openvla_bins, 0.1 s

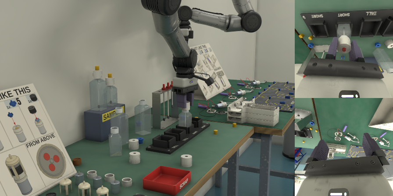R 170 -227 1946, 2 98 21, 15 -21 96, 94. L 144 21 1563, 1 98 22, -67 17 -73, 33. Base. Camera 479, -2 -98 -21

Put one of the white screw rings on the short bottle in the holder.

128 128 128 128 128 128 255 128 129 128 128 126 128 132 128 128 128
